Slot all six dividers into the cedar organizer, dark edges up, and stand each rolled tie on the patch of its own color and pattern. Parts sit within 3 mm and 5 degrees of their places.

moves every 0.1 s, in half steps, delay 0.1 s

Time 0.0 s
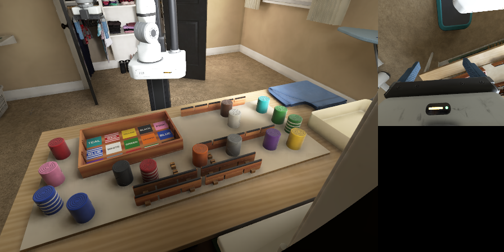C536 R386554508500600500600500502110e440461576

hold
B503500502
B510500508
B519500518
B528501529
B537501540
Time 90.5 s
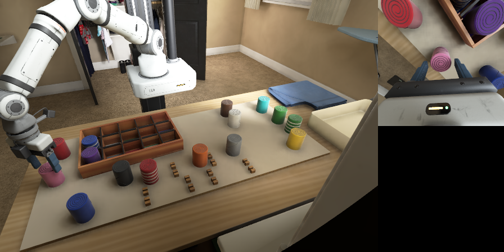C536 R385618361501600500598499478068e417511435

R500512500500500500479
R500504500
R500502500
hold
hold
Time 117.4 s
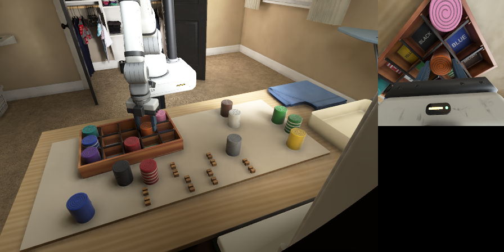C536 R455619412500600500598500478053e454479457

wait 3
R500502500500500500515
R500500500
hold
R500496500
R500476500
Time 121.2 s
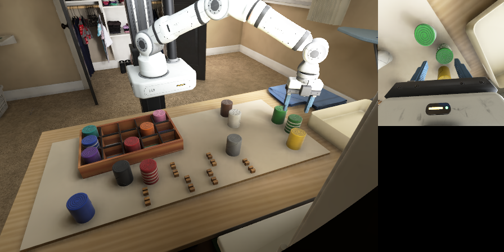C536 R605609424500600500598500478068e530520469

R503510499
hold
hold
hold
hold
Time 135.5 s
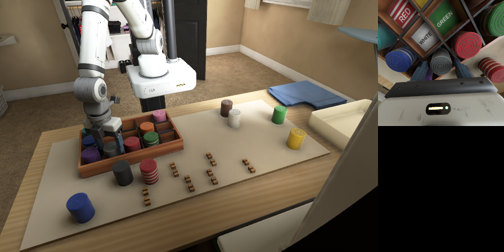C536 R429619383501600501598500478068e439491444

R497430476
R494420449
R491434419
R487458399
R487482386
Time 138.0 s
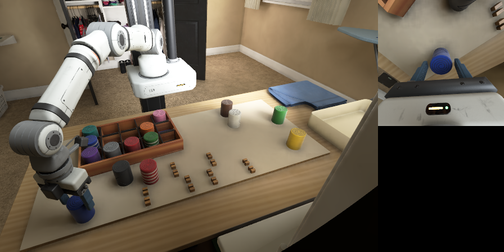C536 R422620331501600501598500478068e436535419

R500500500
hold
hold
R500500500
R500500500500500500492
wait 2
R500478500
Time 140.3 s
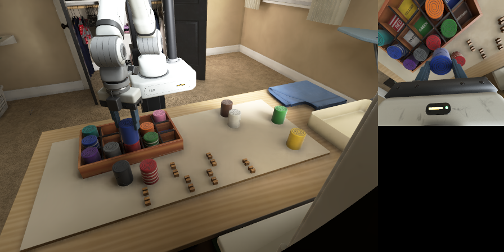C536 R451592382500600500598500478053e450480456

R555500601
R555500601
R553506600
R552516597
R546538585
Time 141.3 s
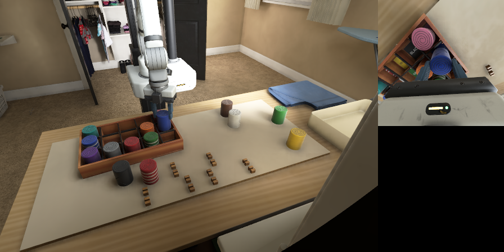C536 R472612419500600501597500478053e461473468

R500538500
R498518499
hold
hold
R500502500
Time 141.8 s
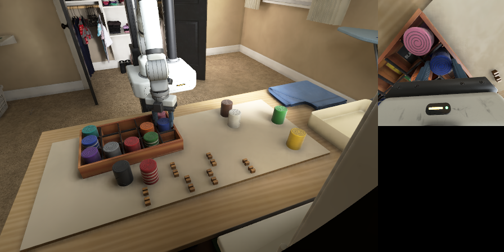C536 R472619419501600501597499478053e463478460

hold
hold
R500500500500500500515
hold
hold
R500496500
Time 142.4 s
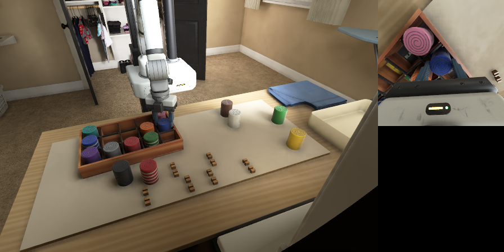C536 R472619419500600501597500478057e463478460

R500476500
R504450501
R523426506
R549418510
R578432518
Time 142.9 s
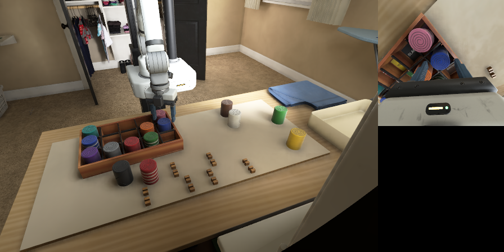C536 R474611420500600501597500478068e462473468

R597454524
R611474527
R616486526
R617494528
R617498528
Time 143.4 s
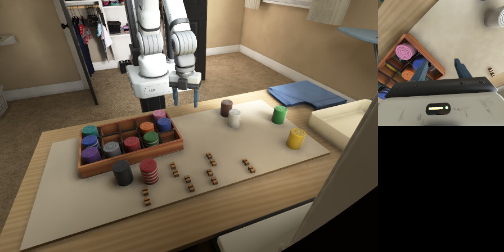C536 R498599425500600500598500478068e470470478

R617502528
R617506528
R618512527
R616520526
R606536525
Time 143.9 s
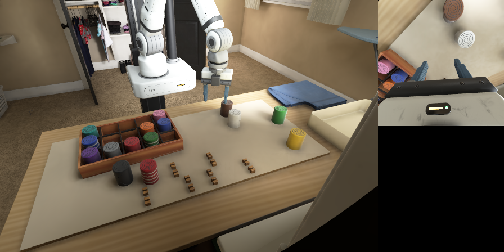C536 R528600432500600500598500478068e484474479

R592552522
R561560514
R532554506
R510532501
R502512501
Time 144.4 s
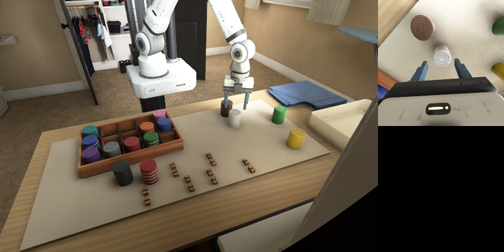C536 R547611436500600501597500478068e500483475

hold
hold
hold
R500514500
R500526500
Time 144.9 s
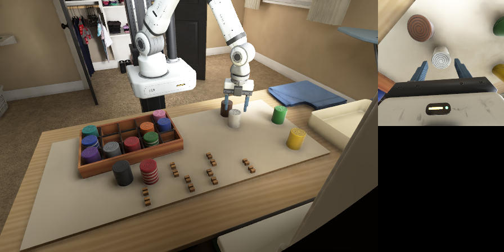C536 R548613436500600501597500478068e501484475

R500534500
R500530500
R500522500
R500512500500500500479
R500506500
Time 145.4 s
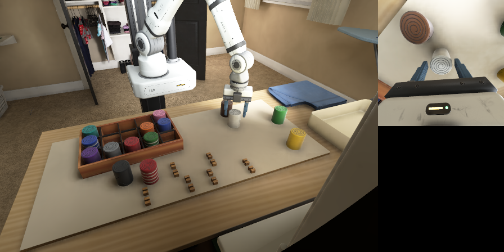C536 R548620436500600501597500478068e504487472

hold
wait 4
R500500500500500500491
hold
hold
R500478500
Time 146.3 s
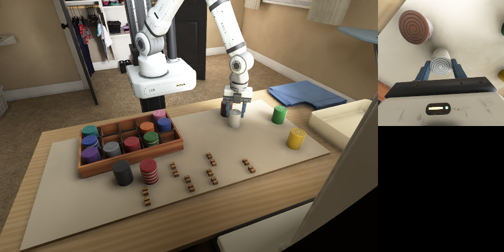C536 R548621436500600501597500478053e504488472

R496454499
R481426494
R461414489
R435420480
R415438476
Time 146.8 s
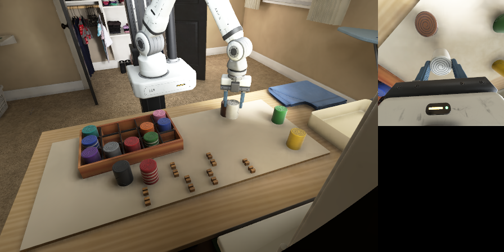C536 R543606434501600501598500478053e496481476

R401458469
R395470467
R392480468
R391488468
R391494466
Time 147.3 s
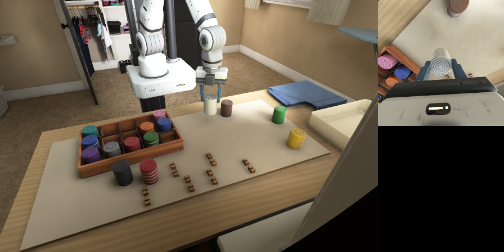C536 R517597427501600501598499478053e479472479

R391498466
R391500466
R391500468
R391500466
R391500466
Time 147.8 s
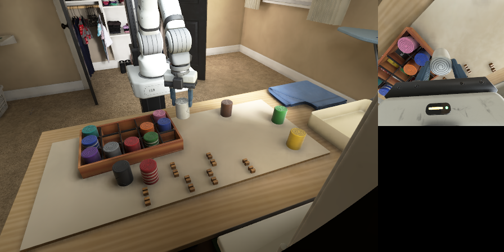C536 R489596419501600501597499478053e467469478

R389500465
R389500465
R392500464
R392502464
R389502465
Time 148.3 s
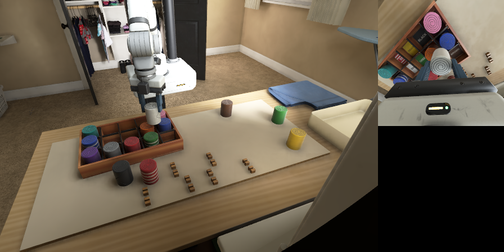C536 R461596411501600501597499478053e456469474

R389500465
R389502465
R392506464
R396522465
R407540469
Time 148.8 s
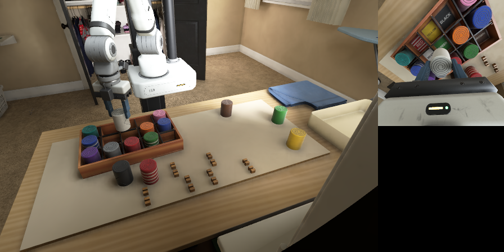C536 R433597403501600501597499478053e444472468

R439570480
R473590491
R496588499
R502566501500500500500
R502538501
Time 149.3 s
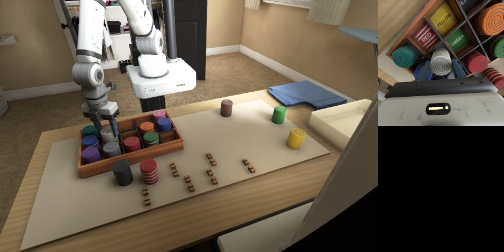C536 R422615399501600501598500478053e436482455

R500520500
hold
hold
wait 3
R500500500500500500515
R500498500
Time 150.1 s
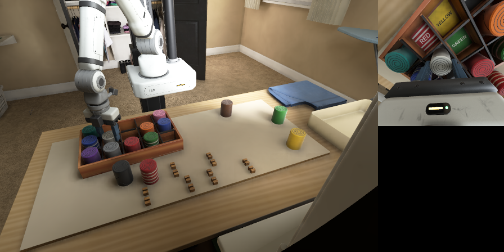C536 R422619399501600501597499478053e435485451

hold
R500494500
R500476500
R504454495
R515432475
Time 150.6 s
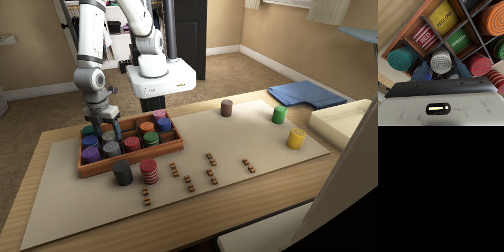C536 R422616399501600501597499478068e436484452

R529424451
R543438422
R553464406
R558490397
R558504397
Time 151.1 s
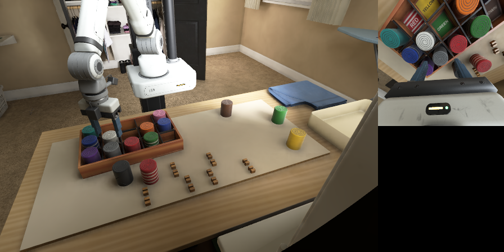C536 R432602382501600501598500478068e441482453

R555522405
R549540415498500499500
R534550442
R516548470
R503530491
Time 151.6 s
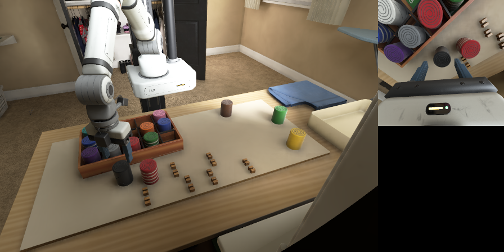C536 R443610362501600501598500478068e447497438

R501512498
hold
hold
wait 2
R500514500
R500526500
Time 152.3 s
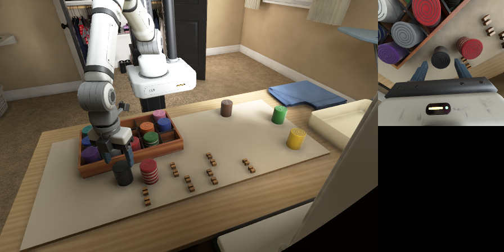C536 R443613361501600501598499478068e447499436

R500534500
R500530500
R499522502
R500512500500500500479
R500506500
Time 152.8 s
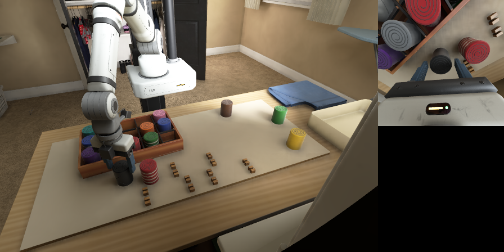C536 R443620361501600501598499478068e447503433

hold
hold
hold
hold
hold
R500500500500500500492
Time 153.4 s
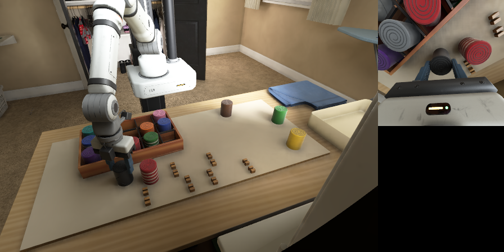C536 R443621361501600501598499478053e447503433

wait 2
R500478500
R499452502
R499420515
R503404530
R504406556
R505422580
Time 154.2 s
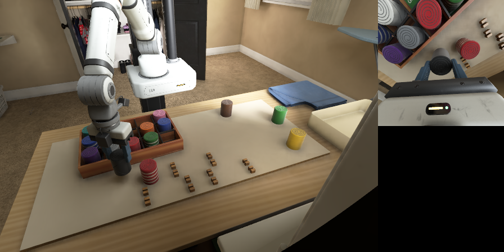C536 R443607364501600500597499478053e447495440

R505446599
R506464608
R508480614
R508490614
R508496616
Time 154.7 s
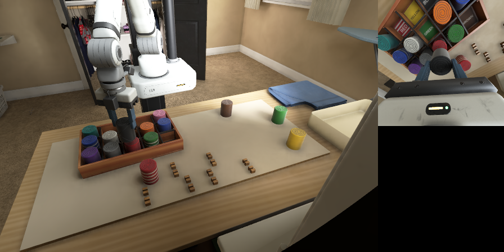C536 R445594388501600500598499478053e449477460

R508500616
R508502616
R506508614
R506530601
R506556584
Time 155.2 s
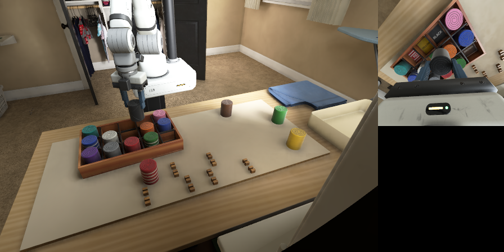C536 R448594417501600500597499478053e450467480

R504584550
R502596520
R499588502
R501566498
R500538500
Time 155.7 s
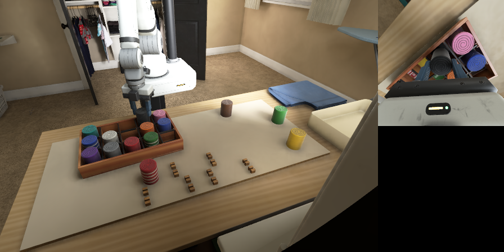C536 R449614429501600501597500478053e450472469

R500518500
R500506500
hold
hold
hold
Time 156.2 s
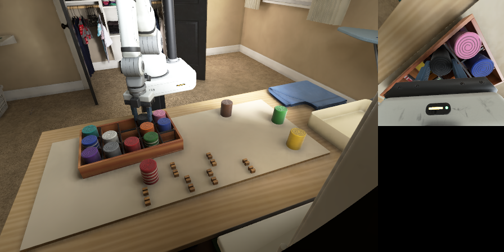C536 R449619429501600501597499478053e450475464

hold
R500500500500500500515
hold
hold
R500494500
R500476500
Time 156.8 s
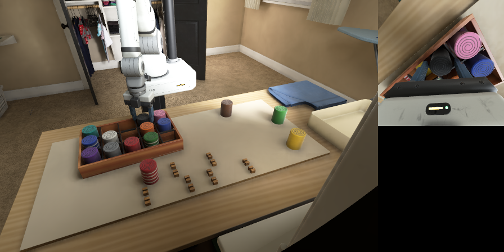C536 R449619429501600501597499478068e450475464

R504452501
R523426508
R546414515
R572422524
R591440530
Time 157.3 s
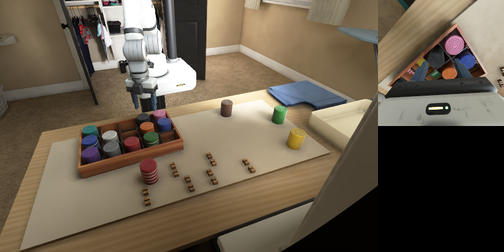C536 R455604431501600500597500478068e452468478

R602458534
R608472536
R612482537
R614490536
R614494536
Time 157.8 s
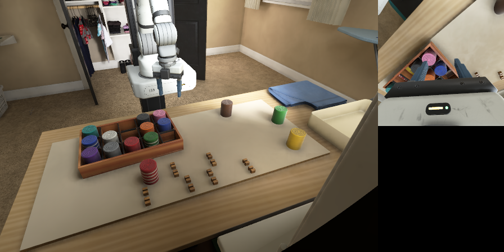C536 R482595439500600500598500478068e459464492

R614498536
R614502536
R614504536
R614508536
R614514536
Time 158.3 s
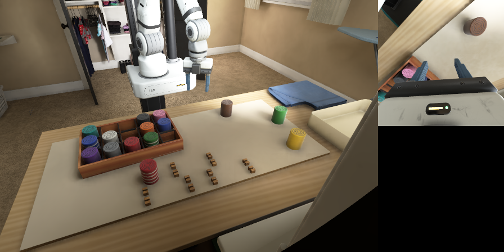C536 R511595448500600500598500478068e469465493

R614524536
R611534535
R597554530
R580568525
R551570517
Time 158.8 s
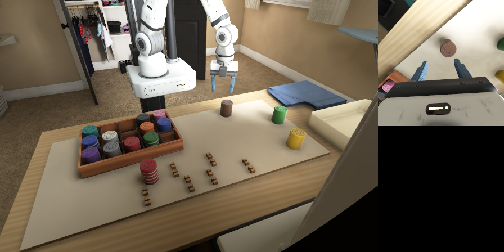C536 R537603457500600501598500478068e487471490

R527558509
R508534503
R503514499
hold
hold
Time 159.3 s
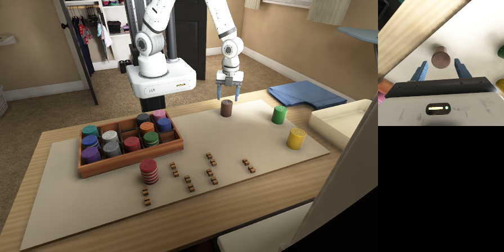C536 R542613458500600501597500478068e498477486

hold
R500514500
R500528500
R500534500
R500530500
R500520500
